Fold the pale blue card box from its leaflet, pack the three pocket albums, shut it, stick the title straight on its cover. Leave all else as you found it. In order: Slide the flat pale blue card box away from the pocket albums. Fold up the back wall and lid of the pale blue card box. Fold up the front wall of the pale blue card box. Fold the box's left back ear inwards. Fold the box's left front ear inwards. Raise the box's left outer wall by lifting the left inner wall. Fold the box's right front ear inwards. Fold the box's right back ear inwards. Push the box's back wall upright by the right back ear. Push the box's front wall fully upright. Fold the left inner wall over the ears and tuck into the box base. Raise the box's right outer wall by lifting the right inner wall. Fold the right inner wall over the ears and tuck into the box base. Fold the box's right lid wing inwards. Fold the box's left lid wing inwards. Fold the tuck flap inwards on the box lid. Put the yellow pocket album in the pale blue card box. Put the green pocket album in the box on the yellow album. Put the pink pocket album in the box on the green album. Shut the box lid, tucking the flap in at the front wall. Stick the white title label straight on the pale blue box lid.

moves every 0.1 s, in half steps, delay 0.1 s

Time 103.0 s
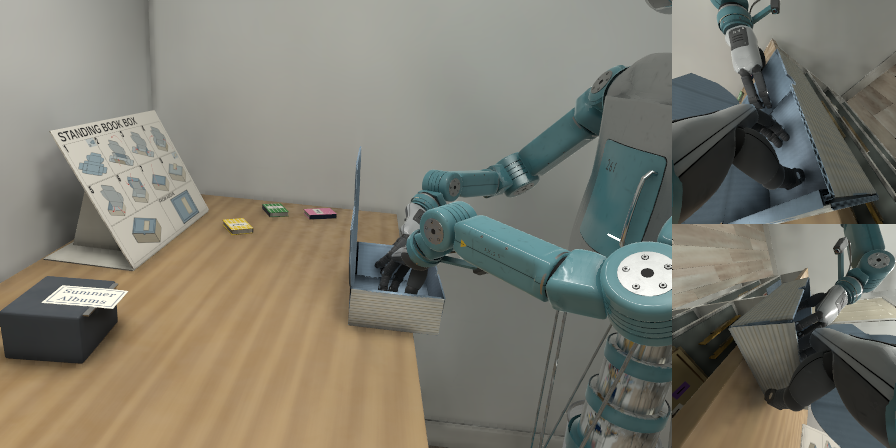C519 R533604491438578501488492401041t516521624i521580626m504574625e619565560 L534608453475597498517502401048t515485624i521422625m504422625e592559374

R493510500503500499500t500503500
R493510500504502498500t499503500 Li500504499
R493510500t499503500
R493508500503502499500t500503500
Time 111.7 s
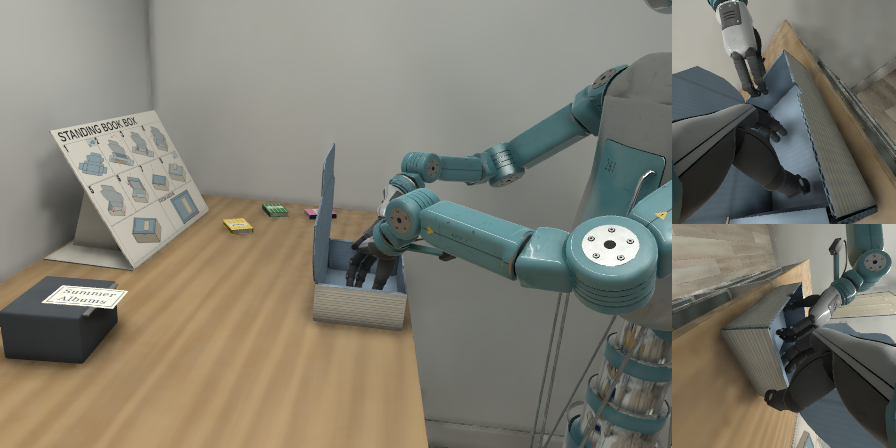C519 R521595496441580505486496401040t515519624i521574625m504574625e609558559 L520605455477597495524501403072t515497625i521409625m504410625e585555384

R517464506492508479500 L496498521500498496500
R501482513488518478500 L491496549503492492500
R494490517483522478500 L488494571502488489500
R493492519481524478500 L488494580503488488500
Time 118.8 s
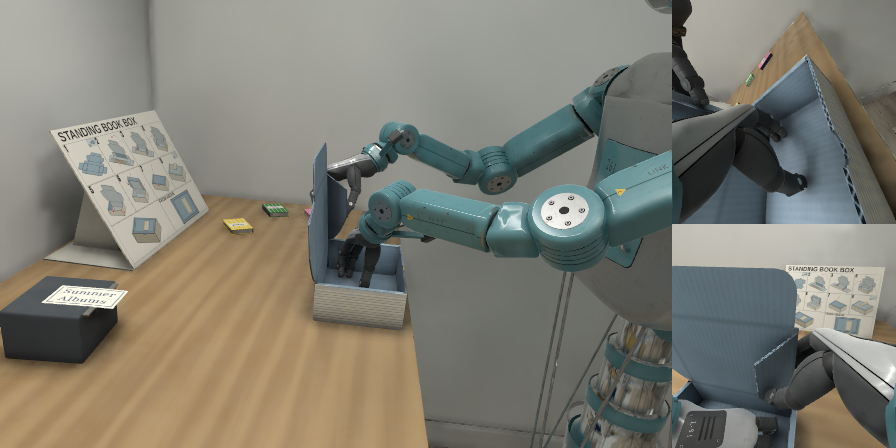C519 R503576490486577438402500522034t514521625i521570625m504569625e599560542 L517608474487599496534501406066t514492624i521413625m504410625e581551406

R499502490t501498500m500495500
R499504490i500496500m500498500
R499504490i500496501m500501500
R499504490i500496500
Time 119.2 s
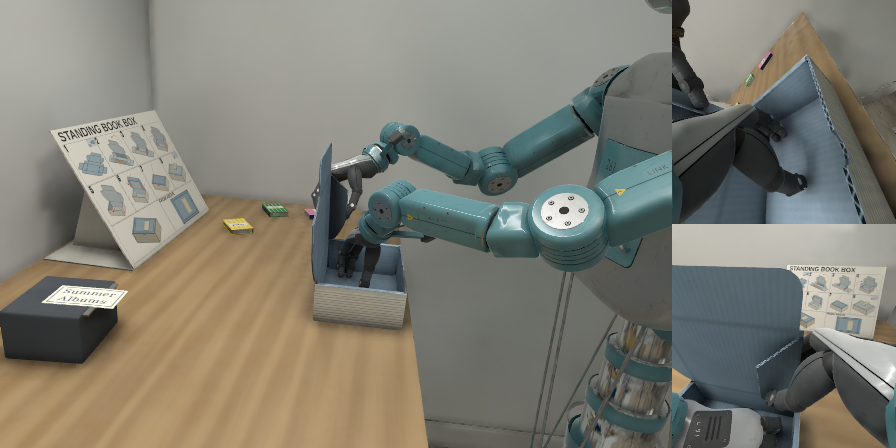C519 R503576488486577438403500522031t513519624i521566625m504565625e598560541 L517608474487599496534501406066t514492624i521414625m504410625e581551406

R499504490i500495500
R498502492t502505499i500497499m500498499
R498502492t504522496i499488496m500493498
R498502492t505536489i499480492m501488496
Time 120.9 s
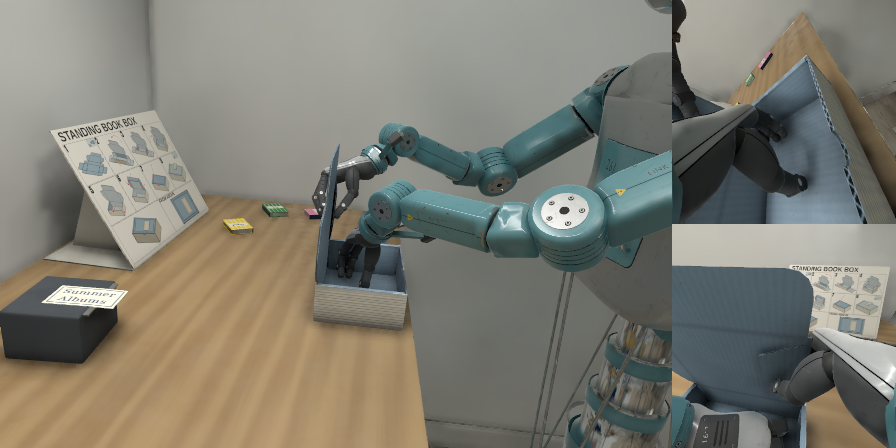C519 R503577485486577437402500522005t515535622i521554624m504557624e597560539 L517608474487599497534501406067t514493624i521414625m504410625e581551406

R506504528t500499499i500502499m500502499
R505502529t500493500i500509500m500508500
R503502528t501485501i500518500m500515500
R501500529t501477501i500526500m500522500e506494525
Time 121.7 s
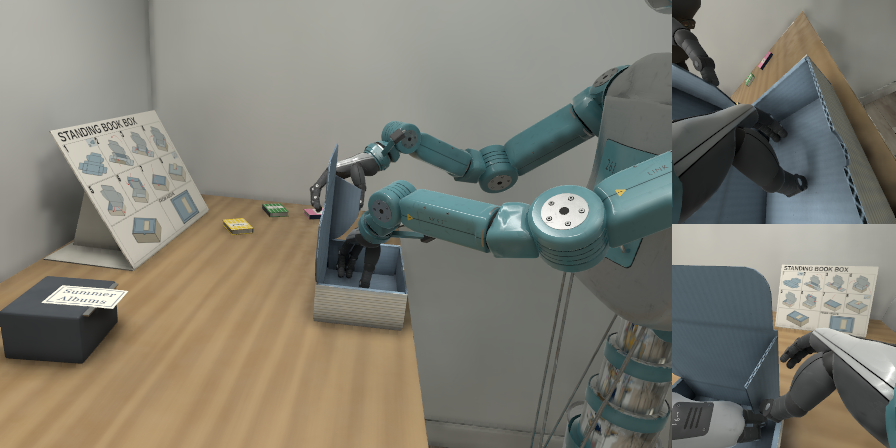C519 R505577496485577438403500522070t516502623i521587625m504586625e601560547 L517608474487599497534501406067t514493624i521413625m504410625e581551405

R505502548503494499500t500504501m500501500
R518502539509484501500
R533502523515474502500t500502500
R541502509517468503500
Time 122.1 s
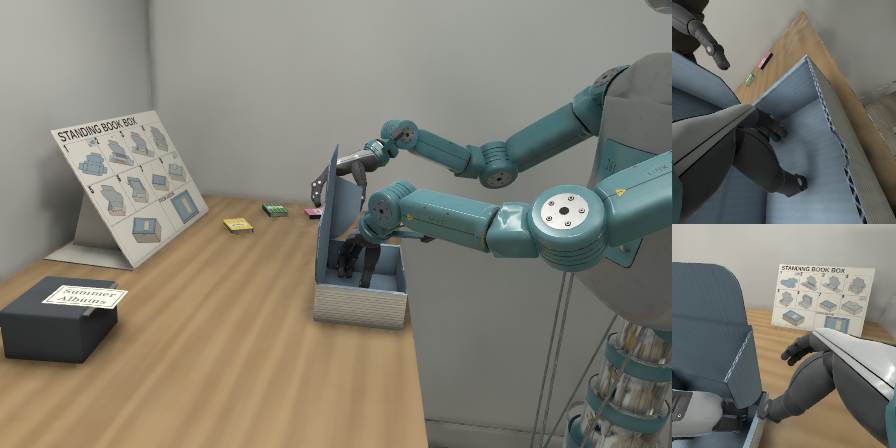C519 R507577504489579439401499517074t515502625i521591626m504591625e603558553 L517608474487599496534501406067t514493624i521413625m504410625e581551406

R545502504517468503500
R544502502515468502500
R544502502515468502500
R543502503518468502500
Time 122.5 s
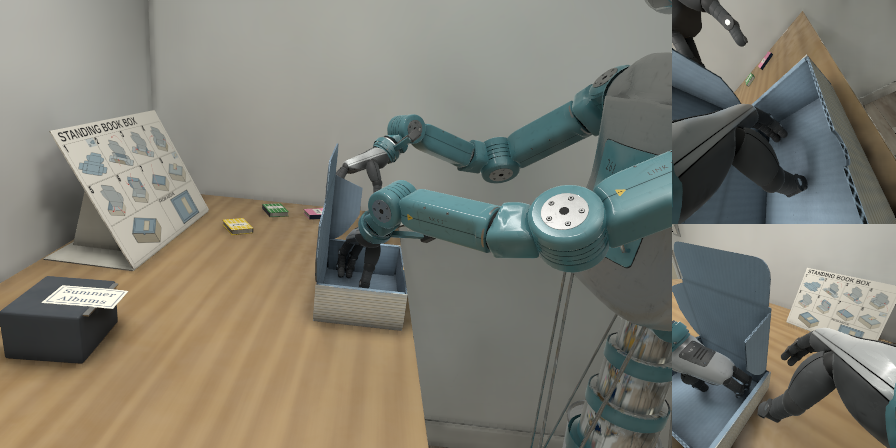C519 R517577506499585448400495493073t515503624i521591626m504591625e606556559 L517608474487599497534501406067t514493624i521413625m504410625e581551406

R543502503518468502500 L503518492
R544500502517468503500 L503496492
R541500502515472502500 L503474492
R526500500509482501500 L502470497
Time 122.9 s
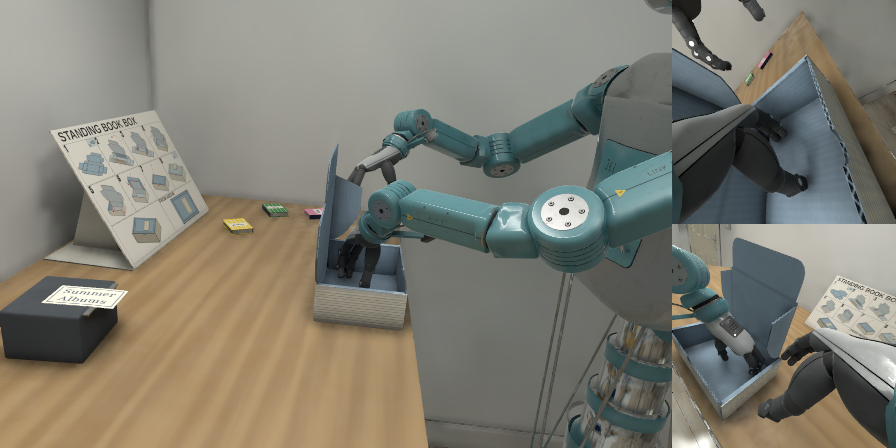C519 R527577507508591460405495470073t515503624i521591626m504591625e608554564 L517608473488599496534500406069t514495624i521411625m504410625e581551405

Lt501502500i500498500
hold
hold
hold
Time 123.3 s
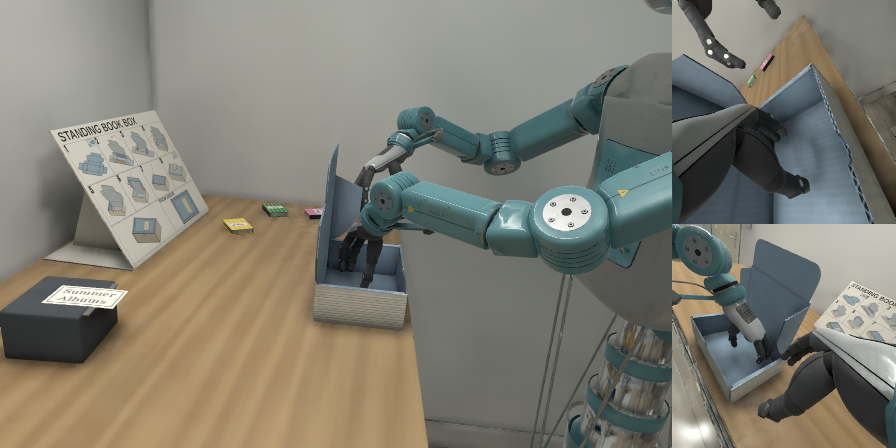C519 R530577507511593465408496462073t515503624i521591626m504591625e609553565 L517604473488599496534500406072t515497624i521410625m504410625e581551403

hold
R500500500 L502500501
R501500498 L502498501
hold
hold
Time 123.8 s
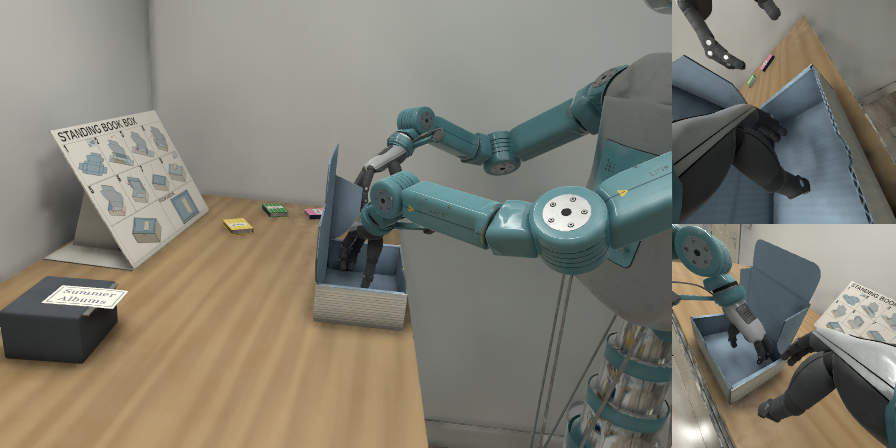C519 R530577507511593465408496462073t515503624i521591626m504591625e609553565 L517604473488599496534500406073t515497624i521409625m504410625e581551403

R500500500
hold
R511500502504494500500 L504486486t500493500i500507500m500506500
R529500502511480502500 L512460463t500487500i500513500m500511500
R542500501515472502500 L517446440499498502500t500487500i500513500m500512500
R544500502517470503500 L520450427t500489500i500511500m500511500e508496413
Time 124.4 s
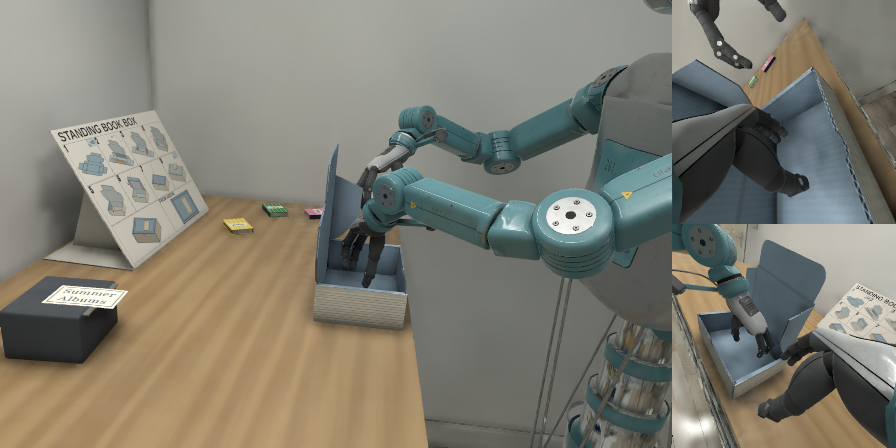C519 R533577507512594469410497456073t515503624i521591626m504591625e610552566 L518600470487599496534500406062t515492624i521415625m504415625e581551398

R531504489516474505500 L520458420502496501500t500491500m500503500
R506508464514482509500 L517460416503494499500t500501500i500501500m500501500
R488512436514486511500 L513466419507488493500t500499500i500501500m500502500
R480514416518486516500 L505476425511480486500t501489498i500509499m500506499
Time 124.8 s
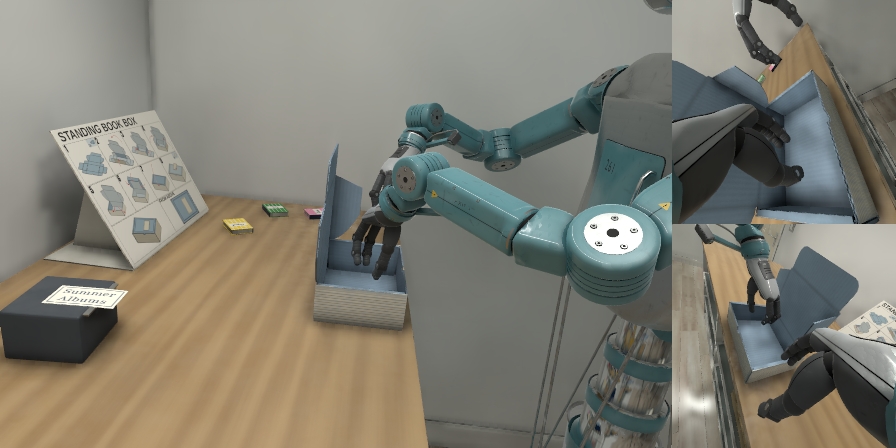C519 R539578505513598482420499440073t515503624i521591626m504591625e609551567 L522590453486599496537502407041t515481624i521425625m504423625e583551379

R475518409519486519500 L498486435515474484500t500499500i500501500m500502500
R476518407520486520500 L496490443516474482500t500491499i500505499m500503499
R476518407520484520500 L495492447519474481500t499505501i500496501m500499501
R476518407520484520500 L495494447519474481500
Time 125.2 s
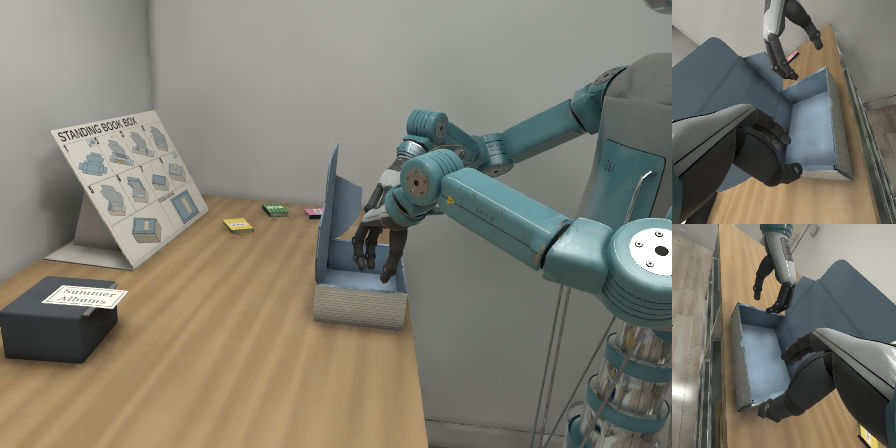C519 R534582487502600497426499432073t515503624i521591626m504591625e599554554 L523586439497600505552506415034t516477624i521429625m504427625e588551368

R474524410517484518500 L495496447516474482500
R471530415515482517500 L497496448516474482500
R464544433510480511500 L497496448516474482500
R457562456502478501500 L497496448516474482500
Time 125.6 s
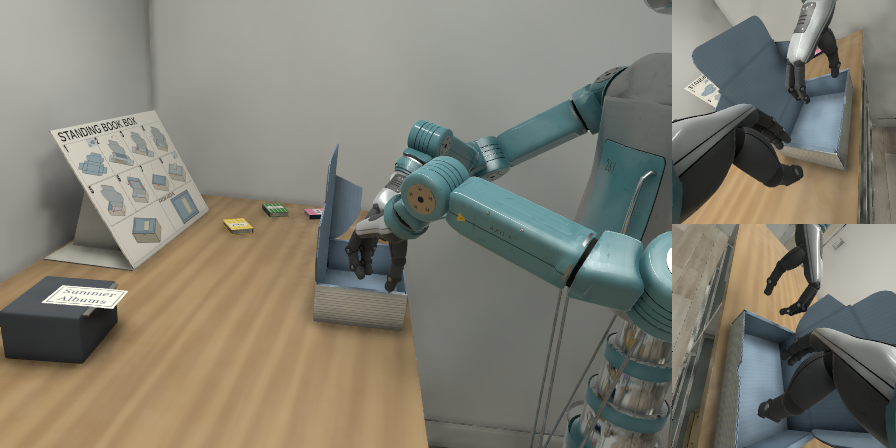C519 R526588466487599511437500422073t515503624i521591626m504591625e590554534 L522584427509597520570508429039t515480624i521426626m504426626e593551360

R456572477496478495500 L489494458517476485500
R459570486494480494500 L480492471518476483500
R469558492495486497500 L472490480518476483500
R483544497498492499500 L467488484518476483500
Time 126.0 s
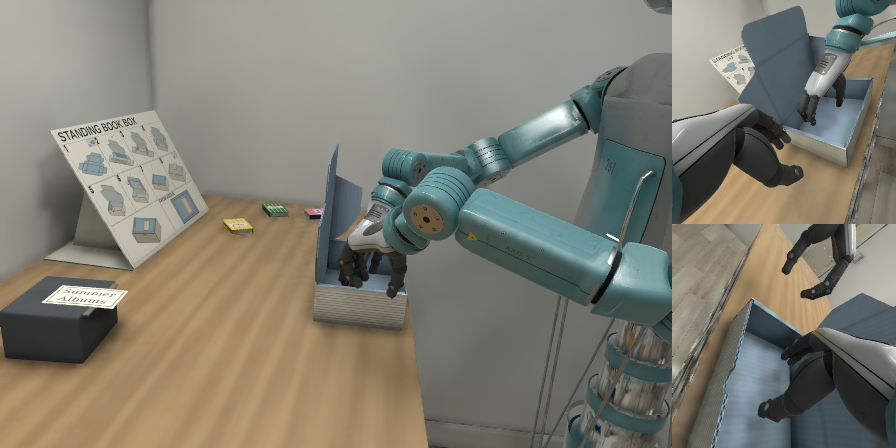C519 R518601461488599508449501414073t515503624i521591626m504591625e588553526 L520583420516593533581506442039t515480624i521426626m504426626e595551358

R494538498 L467490484517474485500
R497536501 L465492485518472486500
R500528500 L463496488518470490500
L457498489519470493500
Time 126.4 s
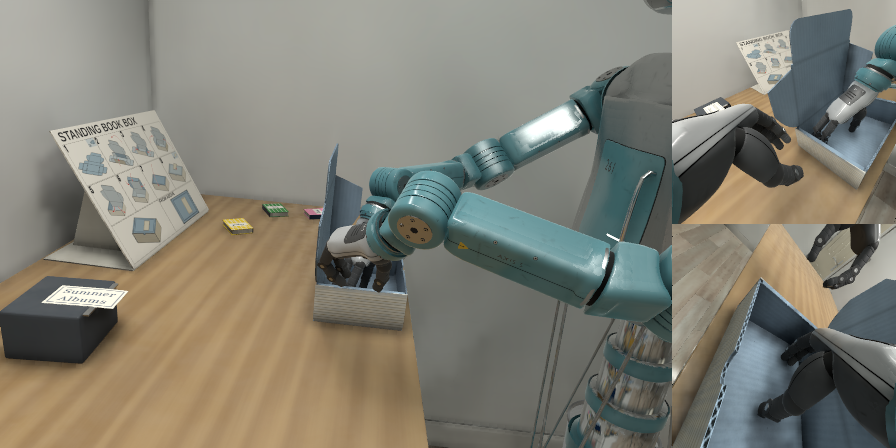C519 R516608460488599506452500412072t515503624i521589626m504591625e588553522 L514581417519586548591503459039t515480624i521426626m504426626e593550360

R501524506i501503500 L454502490518470495500
L453502492517468496500
Rt501501500i501504499 L454502495517468496500
Ri501505499 L453502496517468496500
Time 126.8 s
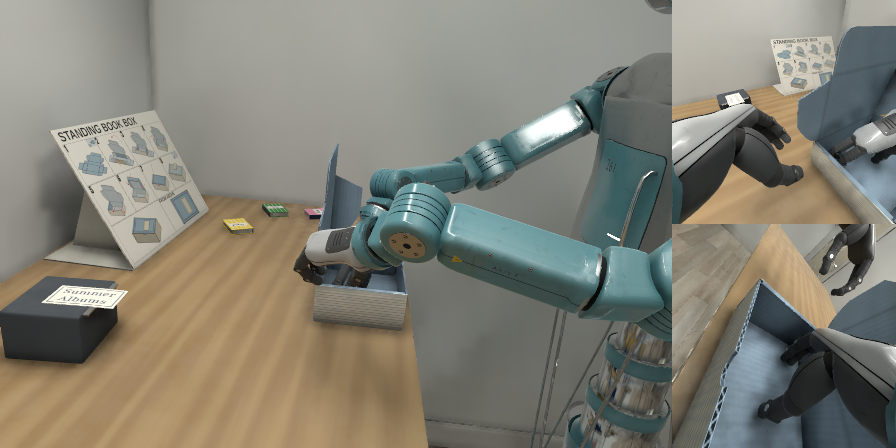C519 R516608460487599505452498412072t515502624i520588626m504591625e588553522 L504580416510578562598502481039t515480624i521426626m504426626e592552363

L444504503515470498500
Ri502506500 L431504511513474499500
L431506530511484497500
Ri502506500 L445506546507492500500
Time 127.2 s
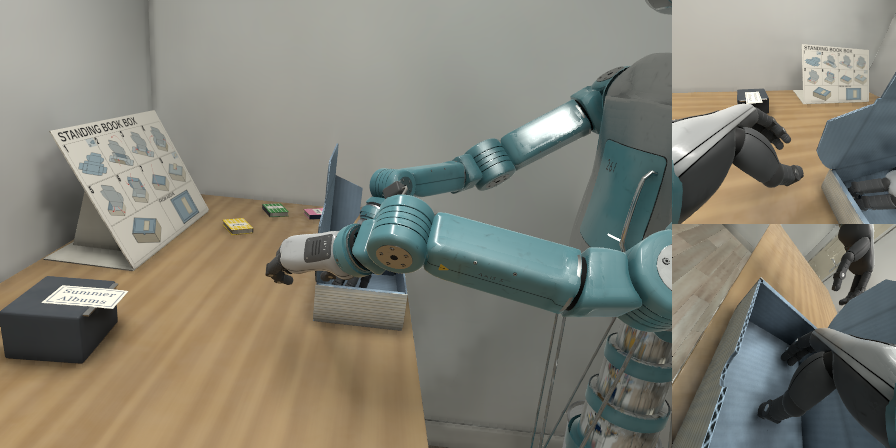C519 R516608460488599506452499412072t515502624i521589625m504591625e588553521 L493580417497570572600501503039t515480624i521426626m504426626e588552369

Ri501507500 L467506557504498500500
Rt500501501 L487506558
L508506543
R504522505502500497500i501507500 L526504519e523520474
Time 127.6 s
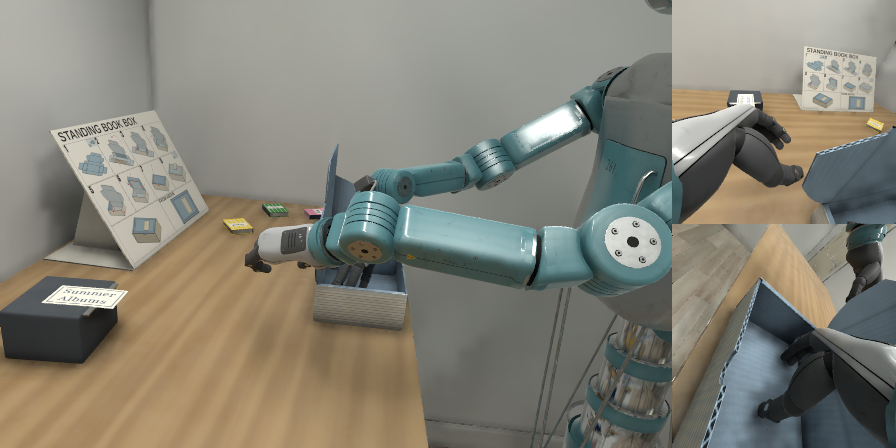C519 R516608460488599506452499412072t515503624i521589625m504591625e588553522 L485580428496566575600500506039t515480624i521426626m504426626e582549380

R503522507 L538504500e533522459
Rt500503500i500498500m500499500 L543504499
Rt501510500i499491501m500496500 L544506502497500501500
Rt501518500i499486501m500494500 L543508506496500500500
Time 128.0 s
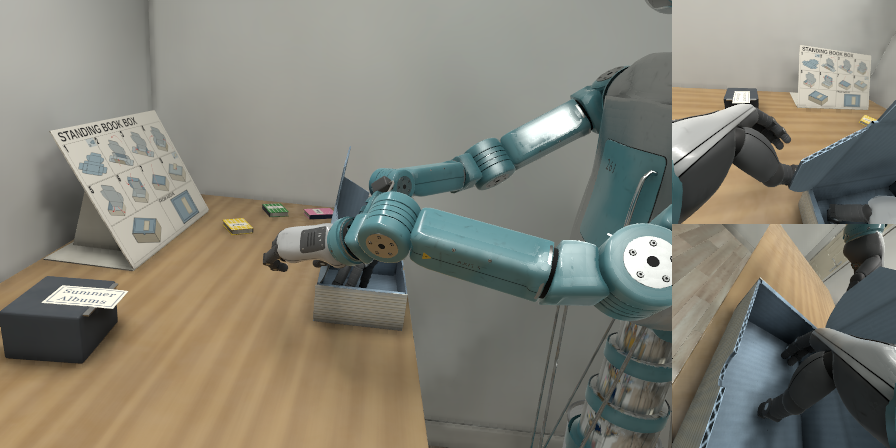C519 R516608460488599506452499412074t515503625i522593625m504591625e588553521 L492581430495567574600500506038t515479624i521426626m504426626e588554374

Rt501522499i499484500m500493499 L539504513491500499500t500503500
Rt501517500i500487500m500497500 L536500522487502499500t500504500
Rt502509500i500493500m500501500 L529492533485502498500t500507501
Rt502501500i501498500m500503500 L520486539487500499500t501508501
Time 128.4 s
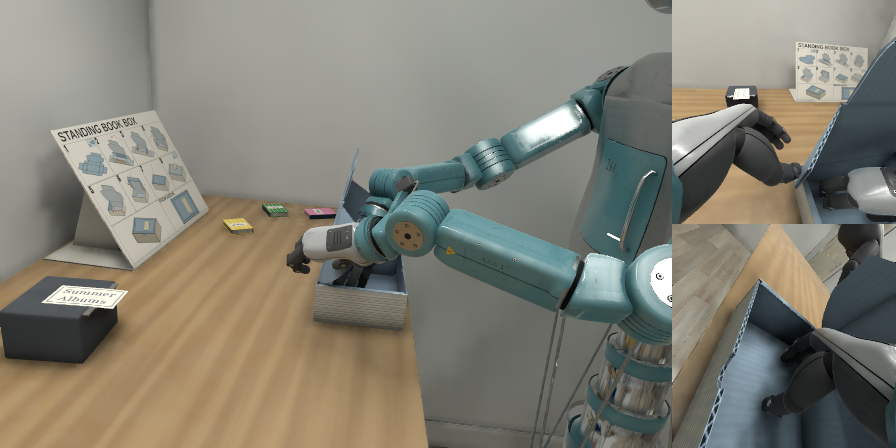C519 R515608460488599506452499412059t514512625i520586625m504584625e588553521 L501582432495571570600501506034t515475624i521426626m504426626e593557369

Rt501497500i501501500m500504500 L507480542489500498500t501509501
Rt501495500i501502500 L496482545t502508501
Rt501494500i500503500m500502500 L485482543
Rt501493500m500502500 L477486537t503503501
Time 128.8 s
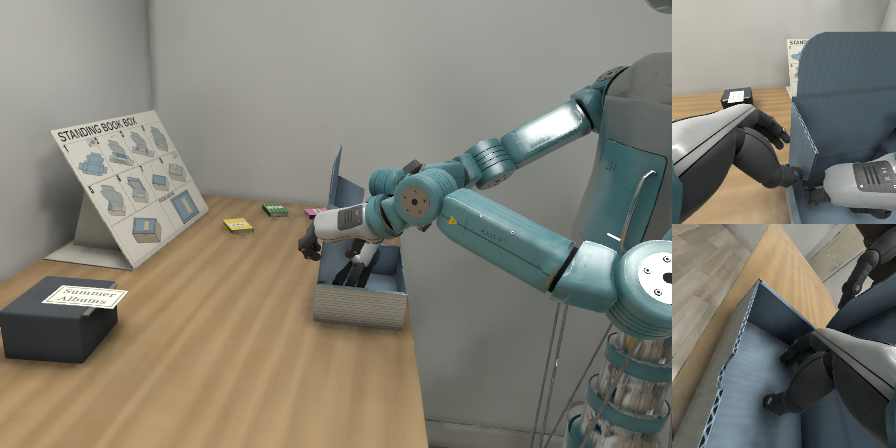C519 R515608460488599506452499412058t514513624i521585625m504588625e588553521 L504578440496577564600501506041t513482624i521426626m504426626e591557373

Rt501492500i501504500 L476490527t504501500
L486496515t504499500
Rt501492500 Lt505498500
Lt504497500
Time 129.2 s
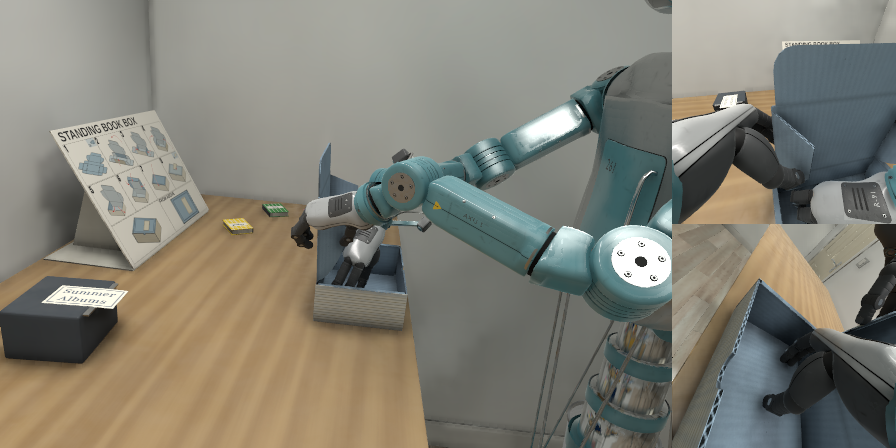C519 R515608460488599506452499412059t514513624i521585625m504590625e588553521 L500576446496577564600501506044t514485625i521426626m504426626e587555378

Rt501492500i500505500 Lt504496500
Lt503496500
L497502501t503496500
L496502502t501499500i500506500m500506500
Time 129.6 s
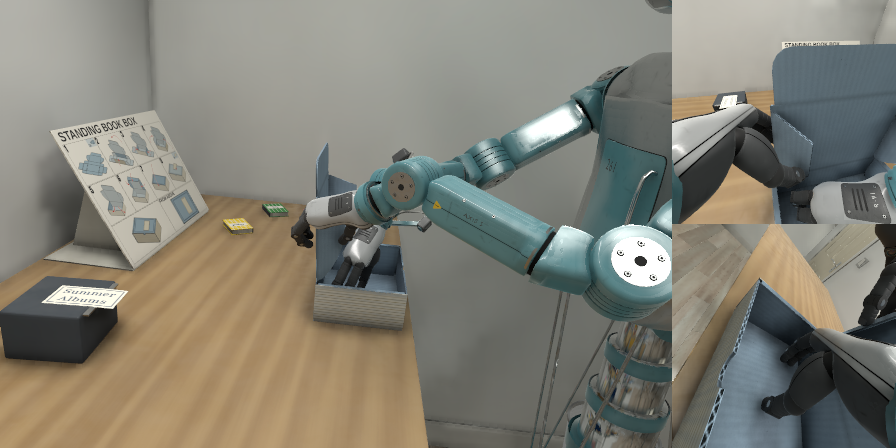C519 R515608460488599505452499412063t514509624i520586625m504590625e588553521 L500576446496577564600501506042t515483625i521426626m504426626e587555378

L495504504501498498500t500500499
L496504507i500506500m500506500
L497504508i500506500m500506500
L499504509t501500500i500506499m500506499
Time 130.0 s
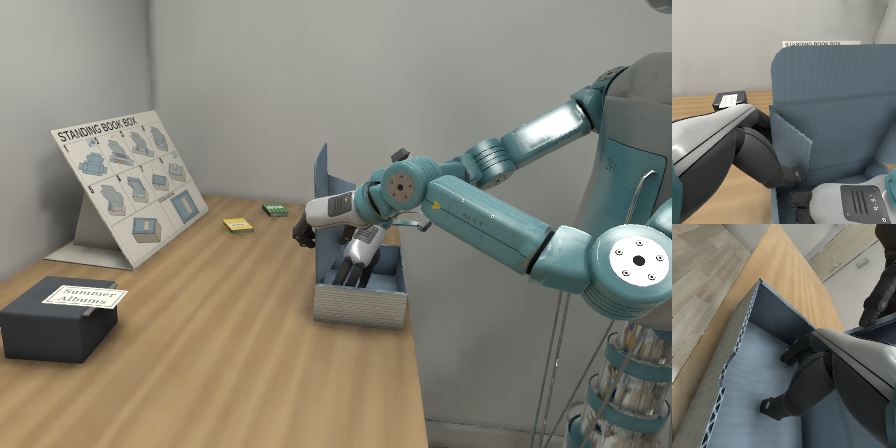C519 R516608460488599505452499412066t515507624i520586625m504590625e588553521 L500576447496576565600500507035t514483624i521433626m504432626e587555379

L501504510i500506499m500506499
L501502510i500506500m500500499
L501502510
L500502512t502492499i500502499m500503499
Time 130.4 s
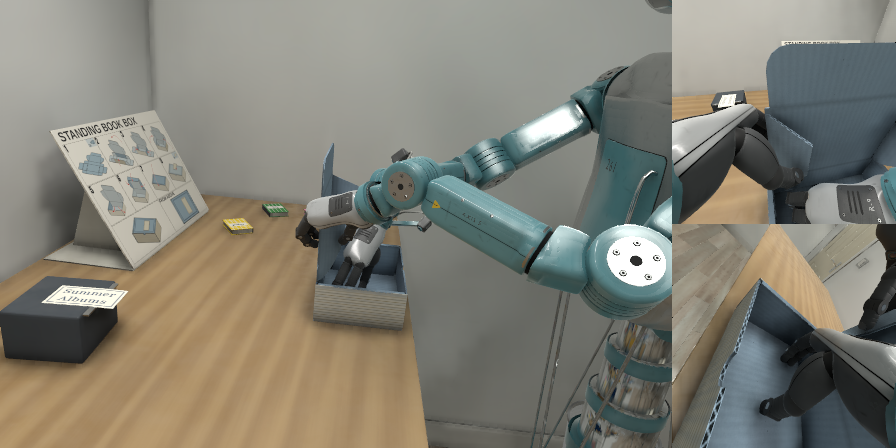C519 R516608460488599505452499412067t515506624i520586625m504590625e588553521 L500576448496576564600500507031t514483624i521438625m504436625e587555379

L500504512t503476496i499512495m500508498
L501504510t505463489i499520490m501513495
L499502509t505464487i499523489m501513495
L499500509t503473489i499520490m501513495
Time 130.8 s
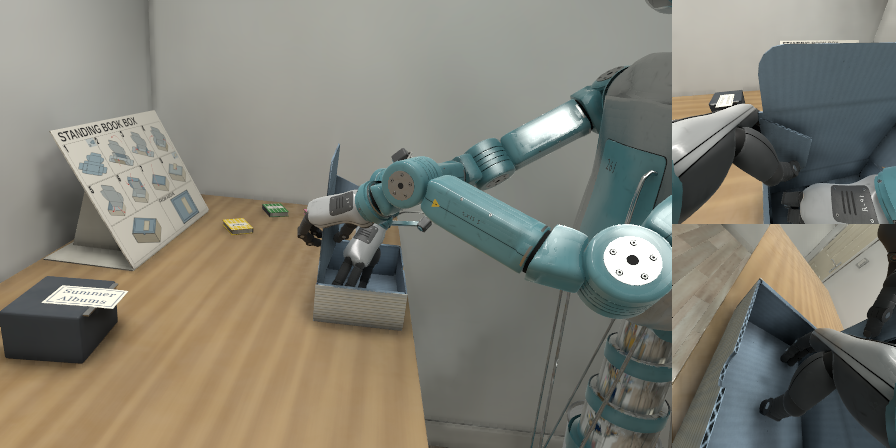C519 R516608460488599505452499412067t515506624i520586625m504590625e588553521 L501577450496576564600500507008t516467622i521446623m504442623e587556381

L499500509t502480492i499519492m500512496
L499502509t504477490i500521490m500513495
L495502511t504476489
L494504513t505471487i499524489m500515494
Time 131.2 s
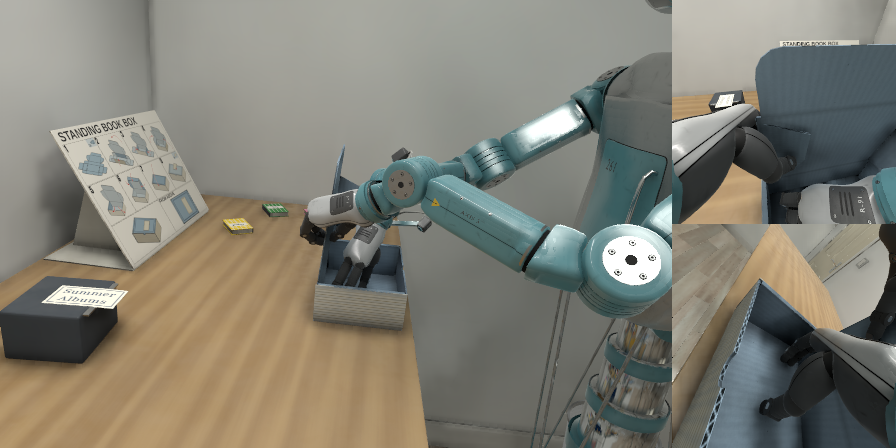C519 R516608460488599505452499412067t515506624i520586625m504590625e588553521 L501577450495576564600500507003t514465622i519448623m505446623e587556381

L495502511500500500500t504470486
hold
hold
hold
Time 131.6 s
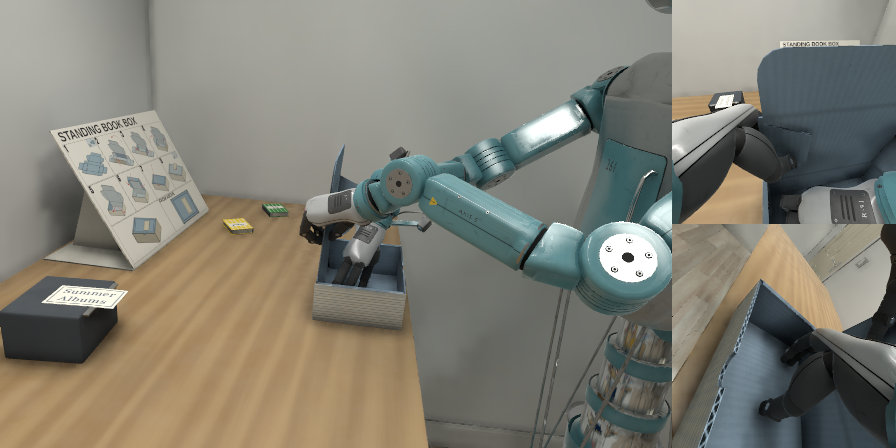C519 R515608460488599505452499412068t515505624i519585625m504590625e588553521 L500576450495576564600500507002t514466622i521450624m505447625e586555382

L500504507t502483494i499511494m500507496
L500504504t500499500i500499500m500501500
L501504498t500501500m500499500
L502504489t500501500i500498500m500498500
L503504481t500502500i500499500m500498500
L503504473t500502499i500498499m500498499
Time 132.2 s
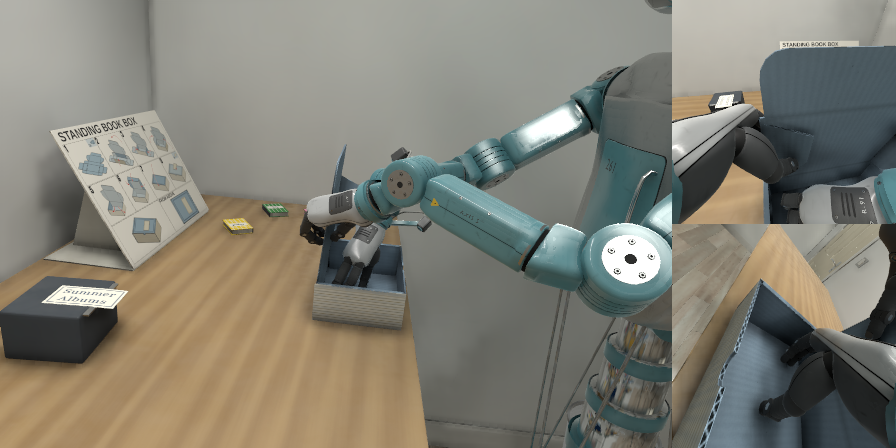C519 R515608460488599505452499412067t515505624i520586625m504590625e588553521 L501576449495576565600500507010t514470623i522446625m505443626e587556380

L502504471t500507500i499488500m500489499
L500504469t501511500i499482499m499486498
L498502470t501511501i499481499m499485499
L494500472t501509501i499490500m499493500
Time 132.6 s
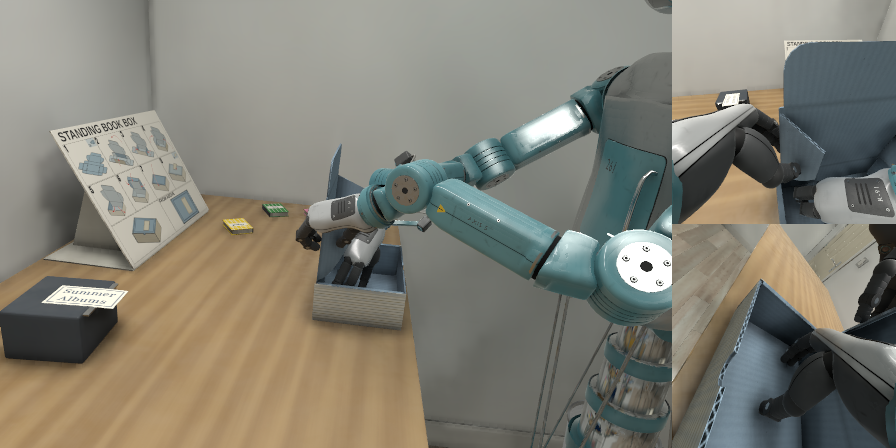C519 R515608460488599506452499412067t515505624i519586625m504590625e588553521 L501577444495576564600500507030t514478623i521433624m505432624e588556377

L493500474i500499501m500500501
R504520505 L491502473t501499501i500504501m500503501
R504508505 L490498463497502501500t500496501
R505494508 L488488452492504505500t500494500
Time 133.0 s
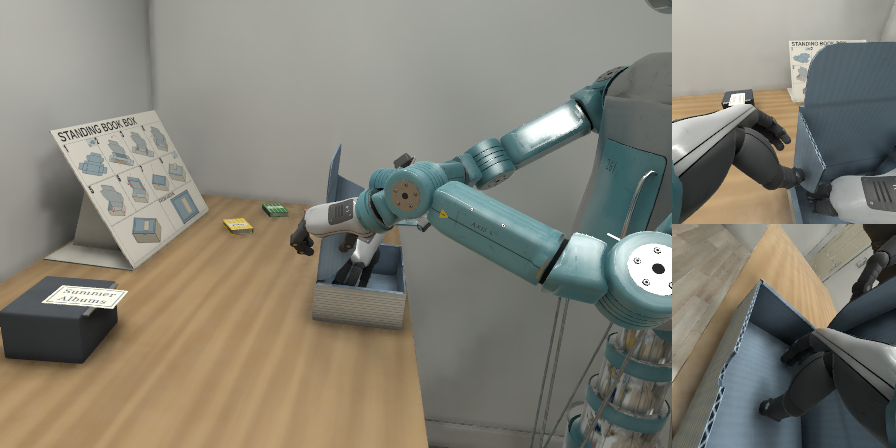C519 R515608460488599506452499412067t515505624i520586625m504590625e588553521 L500577438495577564600500507039t515483624i521429625m504429625e589555374

R510484518503496502500 L491470466482506510500t500494500
R513478532503494507500t500498500i501502500m500501500 L496454491473510513500
R519486559504490509500 L500446507469514516500e479464492
R524498574505486510500 L501446510468514517500
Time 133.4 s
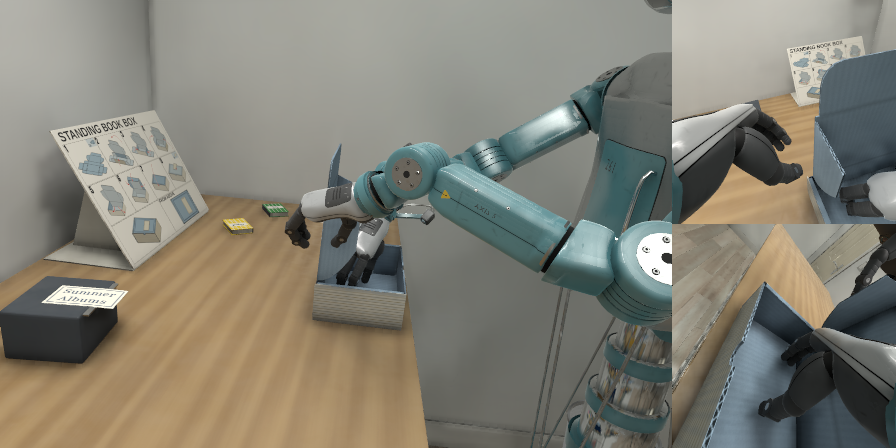C519 R518605465485599507455500411071t515504624i521590625m504590625e589554527 L498570432492585553600509500032t515477625i521430625m504430625e588551370

R522510563504488509500 L500448507468514517500
R516518543503492507500 L501448510468514517500
R508526521 L500448512468514517500
R502532508 L501452517469512516500
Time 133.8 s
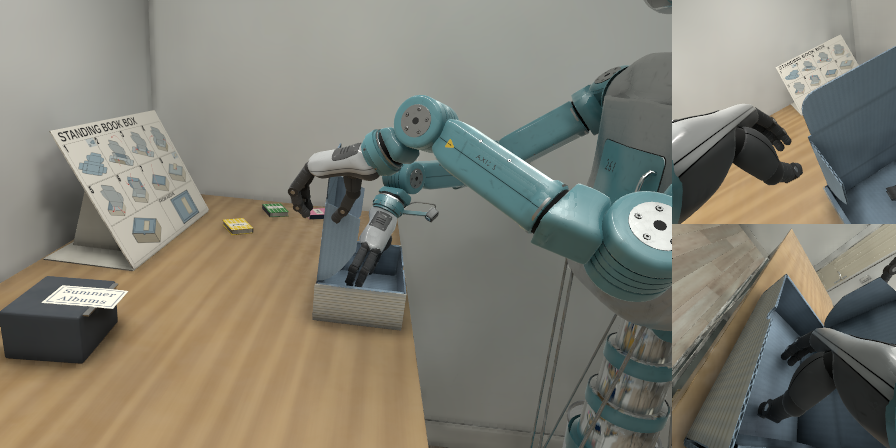C519 R521607477478597509462500408073t515503624i521591625m504591625e594556540 L498559433485593532597520487032t515477625i521430625m504430625e583544370

R500522500 L503462537468508513500
R501522503 L501476562469504511500
L499492580471498508500
L499508580475496506500
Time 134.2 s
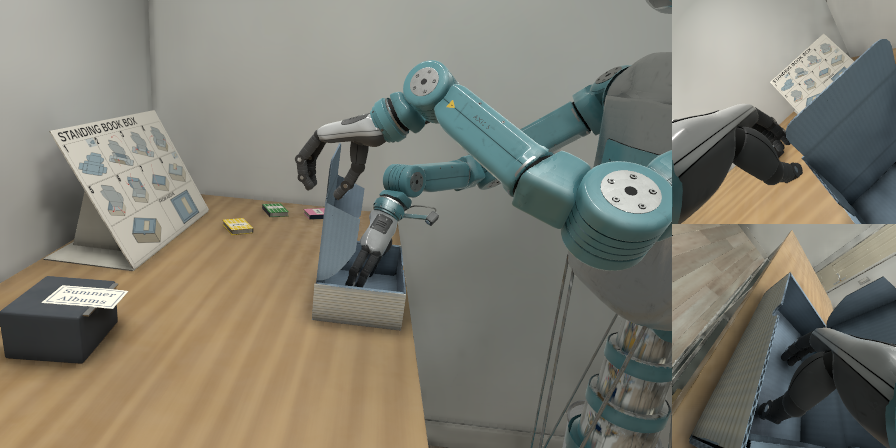C519 R521608477477597507462498408073t514502624i520589625m504591625e595557540 L499551442476597512594526476032t515477625i521430625m504430625e577538376

Rt501502500 L495528553486496503500
Rt501502501i501503501 L491542522494498501500
L493534503
hold
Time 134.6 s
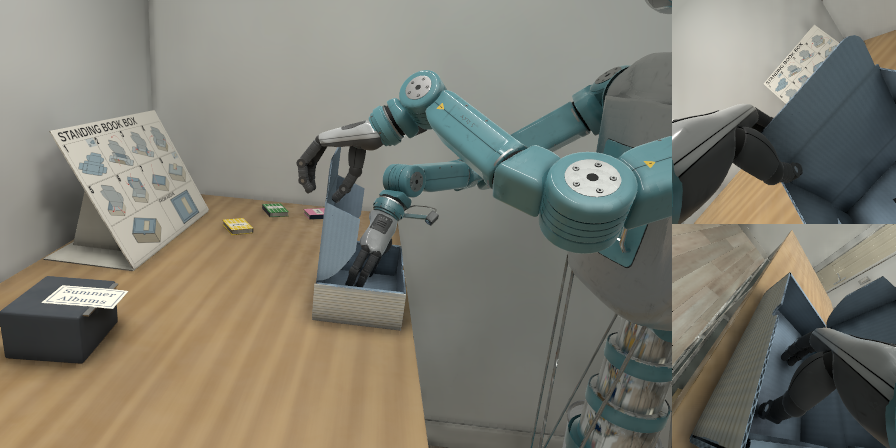C519 R521608477477597507462498408073t515502624i521589626m504591625e595557540 L498557451474597502594525476032t515477625i521430625m504430625e575537387

Ri502503500
Ri502504499
hold
Rt501502500
Ri501504500 L496502500
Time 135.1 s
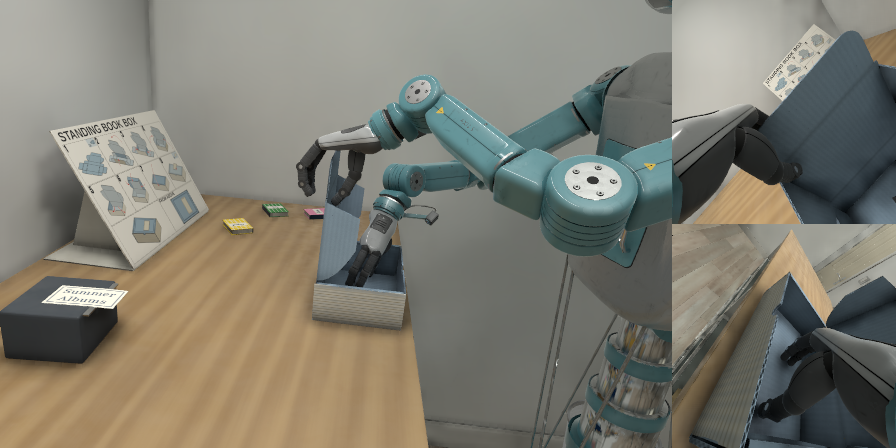C519 R521608477478597508462498408072t515503625i521590625m504591625e595557540 L498558451474597502594525476032t515477625i521430625m504430625e575538387

L493504500
Ri501504500
hold
hold
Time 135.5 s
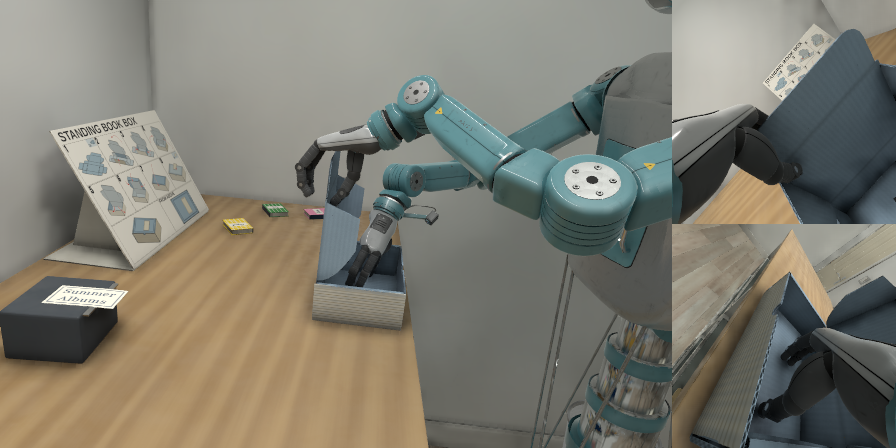C519 R521608477477597508462498408072t515503624i521590625m504591625e595557540 L498558451474597502594525476032t515477625i521430625m504430625e575538388

L501502498499500516500t500495500i500504500m500505500e507510481
Ri501505500e498498499 L506502499501502532500
L508502498502502539500t500495500i500504500m500505500
L508502498502502539500t500495500i500504500m500505500
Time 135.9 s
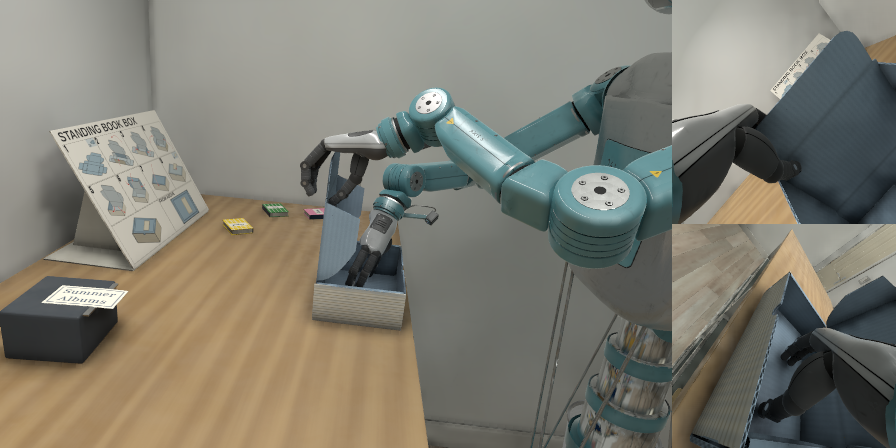C519 R521608477477597508462498408072t515503624i521590625m504591625e595557541 L498558451460592503589539476024t516473625i521434625m504434625e576541384

L507504500500504538500i500504500
L506504499500504538500t500492498i500503499m500501499
L496504500500502540500t502477492i500511496m500505497
L486506500502500542500t503466485i499518493m500508496
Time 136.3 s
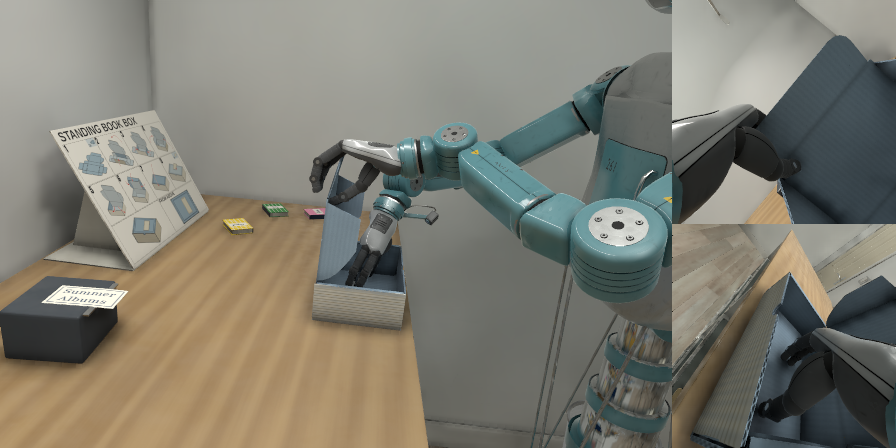C519 R521608477477597508462498408072t515503624i521590626m504591625e595556541 L500557451436577504574562474019t516471625i521437625m504438625e582549379

L481506500502500542500t502470487i499515495m500507497
Ri502504499 L481502500502500542500t502477490m500506499e522534509
Rt501500500 L481502500501500543500t501484494m500503500e522530514
Ri502501500 L479504499503500544500t500491497i500509497m500502500e519528522
